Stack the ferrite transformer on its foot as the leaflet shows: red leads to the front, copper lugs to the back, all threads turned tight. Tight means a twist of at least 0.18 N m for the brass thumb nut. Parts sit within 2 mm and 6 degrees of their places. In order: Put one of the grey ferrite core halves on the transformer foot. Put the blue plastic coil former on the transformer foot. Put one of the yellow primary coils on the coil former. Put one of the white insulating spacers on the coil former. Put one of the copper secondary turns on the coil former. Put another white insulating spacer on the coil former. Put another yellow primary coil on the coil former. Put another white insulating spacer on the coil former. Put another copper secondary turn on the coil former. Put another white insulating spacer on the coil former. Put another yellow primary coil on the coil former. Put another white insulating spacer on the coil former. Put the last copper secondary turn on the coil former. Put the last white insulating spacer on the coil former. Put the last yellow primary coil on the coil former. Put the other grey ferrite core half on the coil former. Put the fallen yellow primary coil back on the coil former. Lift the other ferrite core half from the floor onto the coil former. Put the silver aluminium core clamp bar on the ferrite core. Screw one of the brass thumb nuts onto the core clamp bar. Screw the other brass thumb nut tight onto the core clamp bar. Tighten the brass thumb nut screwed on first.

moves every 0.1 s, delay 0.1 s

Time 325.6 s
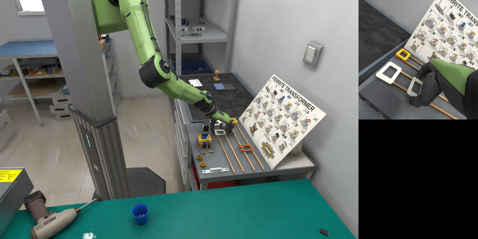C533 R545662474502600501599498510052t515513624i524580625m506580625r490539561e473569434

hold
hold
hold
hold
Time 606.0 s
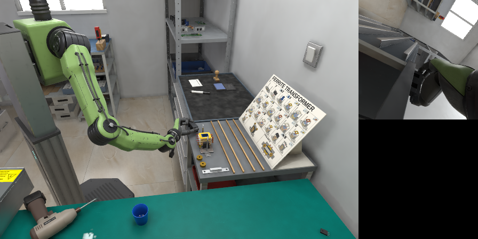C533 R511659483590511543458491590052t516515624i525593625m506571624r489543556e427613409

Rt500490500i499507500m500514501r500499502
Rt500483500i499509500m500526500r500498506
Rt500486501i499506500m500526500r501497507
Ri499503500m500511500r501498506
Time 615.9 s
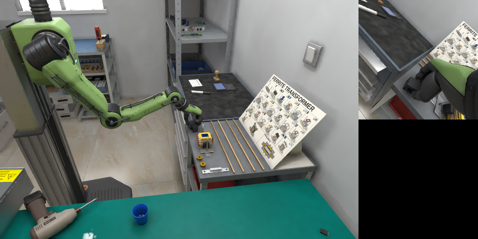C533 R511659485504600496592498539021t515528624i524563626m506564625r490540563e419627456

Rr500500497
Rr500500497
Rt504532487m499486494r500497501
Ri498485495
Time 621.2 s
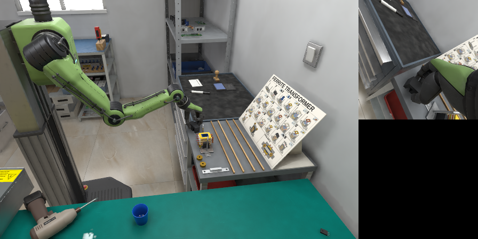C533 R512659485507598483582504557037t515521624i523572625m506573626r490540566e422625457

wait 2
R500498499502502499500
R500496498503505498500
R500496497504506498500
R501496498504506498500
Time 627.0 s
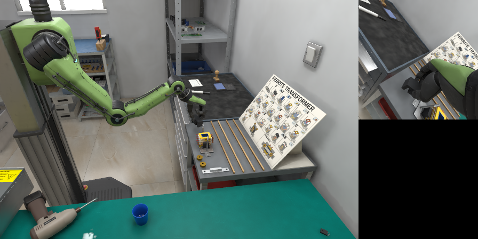C533 R515646481507599488589499545021t515529624i524565625m507565626r490535565e426623455

hold
hold
R500496499500501500500
R501493498501502500500
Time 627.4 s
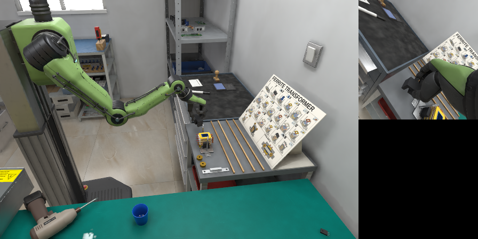C533 R516645480507599488590499544021t515529624i524565625m507565626r490535565e426623455

R503489497501502500500
R503486495500502500500
R503484494500503501500
R503484494501504501500
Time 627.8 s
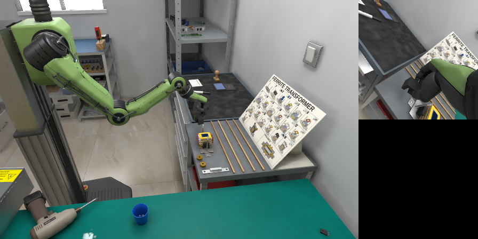C533 R517640479506599489591499541021t515529624i524565625m507565626r490535565e429621454

R504484494501504500500
R504485493501504500500
R504486491501505501500
R503488488500505501500
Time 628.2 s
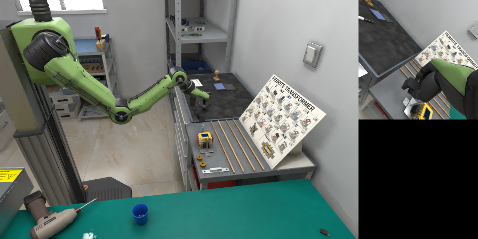C533 R519633476505599490594499535021t515529624i524565625m507565626r490535565e432619453

R503492486500505500500
R503496485500505500500
R502498484499505500500
R502499483499505499500
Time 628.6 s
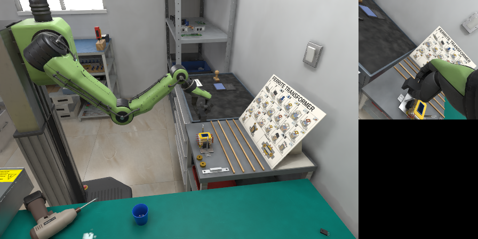C533 R520631469504599490596499528021t515529624i524565625m507565626r490535565e434618449

R503499483499505499500
R503499483499505500500
R502500483499505500500
R502500483499505499500
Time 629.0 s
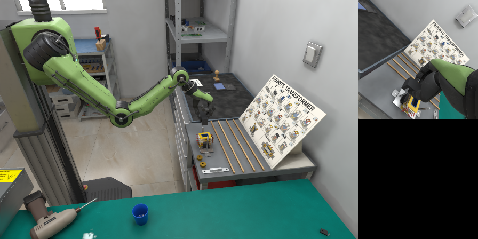C533 R521631462503599488598499521021t515529624i524565625m507565626r490535565e434618444

R502499483499505499500
R502499484499504499500
R502501484499504500500
R502503485498503500500
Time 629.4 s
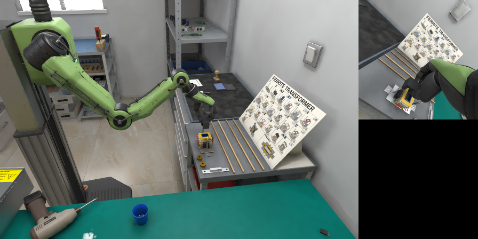C533 R522632455504599487599498514021t515529624i524565625m507565626r490535565e434618440

R501506489499502500500
R500510493
R500511497
R500510499500500499500
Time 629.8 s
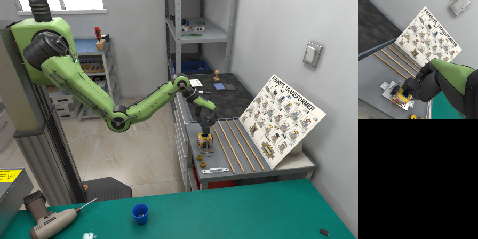C533 R522636451503599486599498512021t515529624i524565625m507565626r490535565e433619438

R500510500
R500509500
R500506501
R500503501
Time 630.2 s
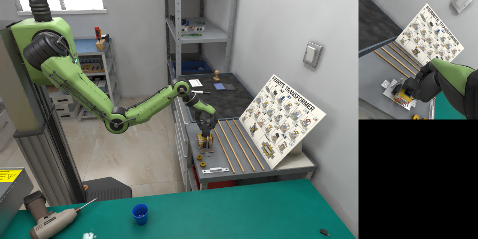C533 R523640451504599486599498512021t515529624i524565625m507565626r490535565e432621437

R499502500
hold
hold
hold
R501499501
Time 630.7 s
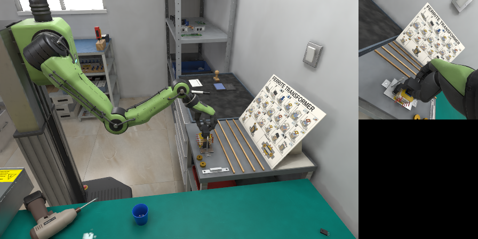C533 R522640451504599486599498512021t515529624i524565625m507565626r490535565e431621437

R501500501
R500501501
R500502500
R500502500500500501500
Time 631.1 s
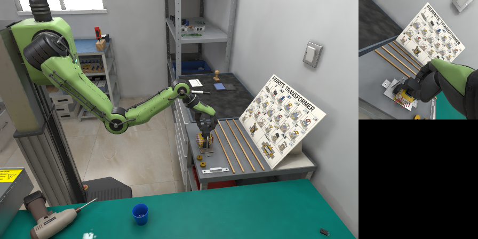C533 R523641451504599486599498512021t515529624i524565625m507565626r490535565e431621437

hold
R500500501
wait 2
R499499500
hold
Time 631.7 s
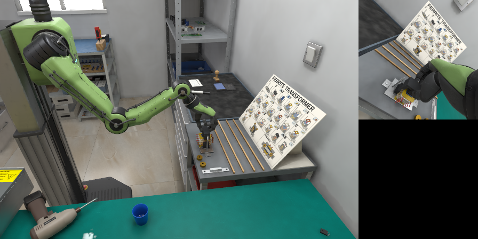C533 R523642451503599486599499512021t515529624i524565625m507565626r490535565e431621437

hold
R500500500
R500500500500500499500
R499501500
R499502500
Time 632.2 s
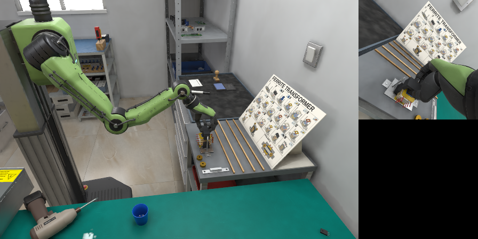C533 R523642451504599486599498512021t515529624i524565625m507565626r490535565e431621437

R500502500
R500502500
hold
hold
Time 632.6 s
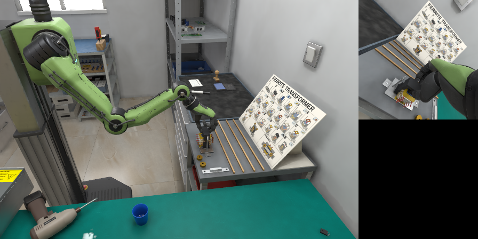C533 R523643451504599486599498512021t515529624i524565625m507565626r490535565e430621437

hold
R500501501500499500500
R500502501
R499503501
R499504500
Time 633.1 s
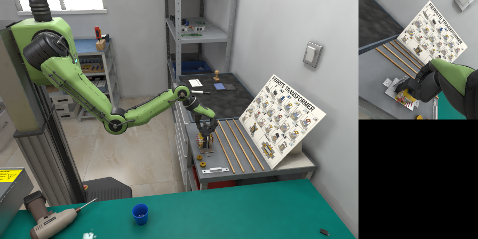C533 R523644451504599486599498513021t515529624i524565625m507565626r490535565e430622437

R499505500
R500505500
R500504500
R500503500
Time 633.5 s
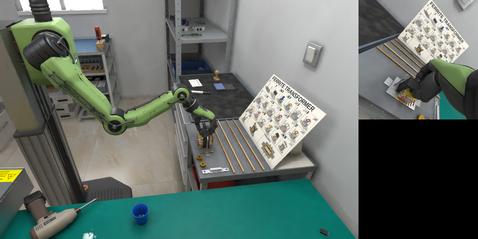C533 R523647451504599486599498513021t515529624i524565625m507565626r490535565e429622437

hold
R499502500
R500502500
R500502500500500501500
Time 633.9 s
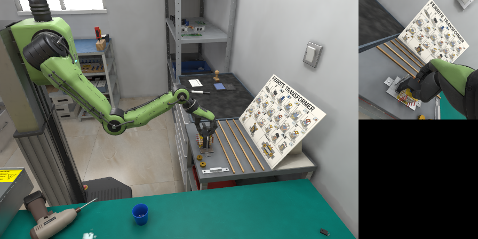C533 R523647451505599486599497513021t515529624i524564625m507565626r490535565e429622437

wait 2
R500503500t501517495i499492498m499491497r500499501
Rt500501500i500500501m500499500r500500499
Rt500499500i500502500m500501500r500500499
Rt500498500i500503500m500503500r500501500
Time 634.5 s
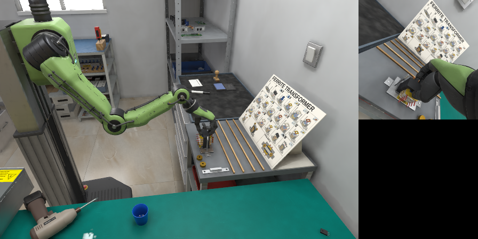C533 R523647451504599486599497513024t514526625i524565626m507566626r490535564e430622437

Rt500497499i500504499m500504499
Rt501493499i500509500m500508499r500501501
Rt501491500i500511500r500503501
Rt501492501i500511501r500504501
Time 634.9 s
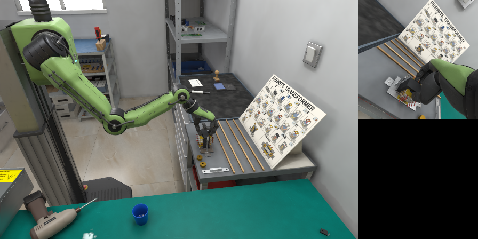C533 R523647452504599486599498513037t515521624i523572625m507573625r490536565e430622437

Rt500497500i500508500
Rt500501500i501506500
R500497500i501503500r500501500
R500488500i500497500
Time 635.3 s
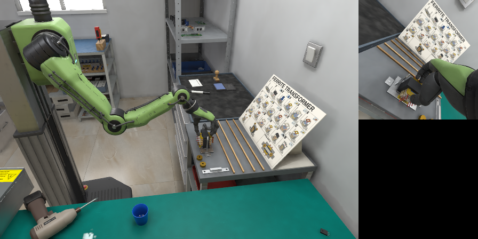C533 R523647451503599486599498513044t515518624i524580625m507574625r490540566e430622437

R500482500i500495500
R500482500499500500500i500495500
R500487500
hold
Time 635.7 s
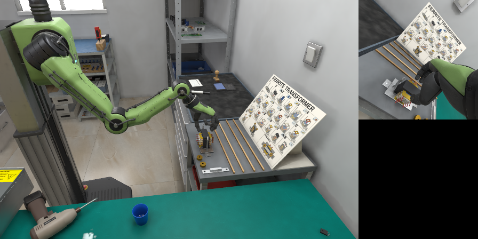C533 R523640451504599486599498513041t515519624i524575625m507574625r490540566e432621438

hold
hold
R498496493500502501500t500507500i500493500m500492500
R495490485500506502500t500511500i500489500m500489500
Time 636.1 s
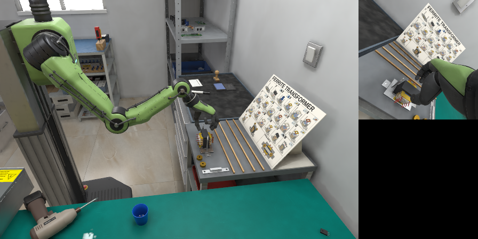C533 R522639450503599485599499512038t515520624i524573625m507573625r490540566e432620437

R493484475500511503500t500511500i500490500m499490500
R491481467501515505500t500505499i499498499m499498499r500500499
R490483462501518506500t499500500i500498500m500498500r499500500
R490490462501519505500t500502500i500498500m500498500
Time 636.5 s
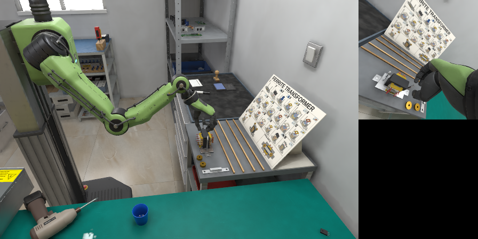C533 R518632437494599487599505491020t515530624i524565625m506564625r490540566e434617429

R493503474501514504500t501513497i499493499m500493498r500501498
R496513487501508502500t500501500i499500500m500499500r501500500
R498511495t501508498i499496499m500496499r500500499
R499504499500501501500t499494502i501502501m500503502r500500501
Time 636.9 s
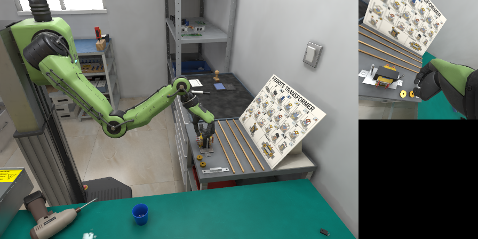C533 R516635430488599490597509477010t515535623i523561624m506560624r490540565e434617425

R500501500r500500501
R500500500500500500500m500503501
hold
B500500508
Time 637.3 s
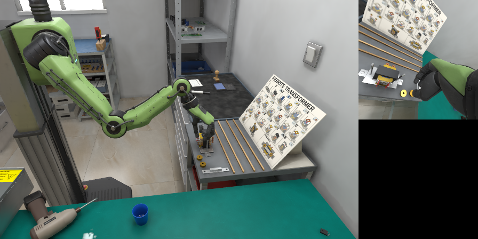C533 R516635430488599490597509476016t515531624i524562625m506562625r490540566e434617425

B500500523
R501500502 B500500541
R501500503 B500500554
B500500564
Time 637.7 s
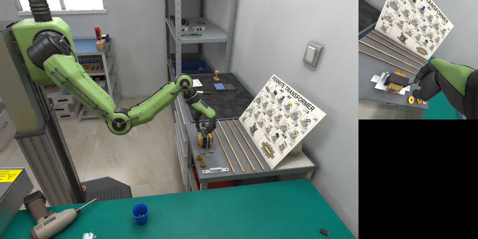C533 R520635448489599489599509487016t515531624i524562625m506562625r490540566e439617434

B500500568
B500500568
B500500563
B500500555
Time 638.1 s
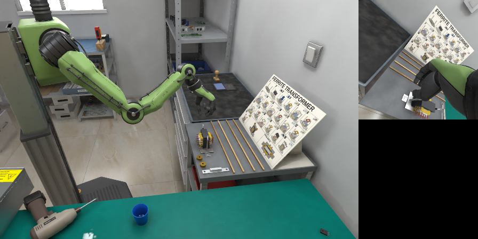C533 R523635483492599487599509507016t515531624i524562625m506562625r490540566e446617453

B500500542
B500500526
B500500510
R500500498
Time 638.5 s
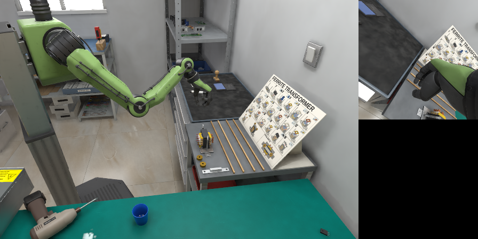C533 R522635498493599486598509516016t515531624i524562625m506562625r490540566e448617461

R500500499
hold
hold
R500491499500502501500
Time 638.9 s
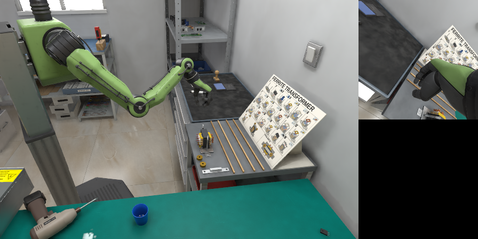C533 R522635497493599486598509515016t515531624i524562625m506562625r490540566e448617460

R501482494500505501500
R503481480499510501500
R504487465498515501500
R505496453497519502500
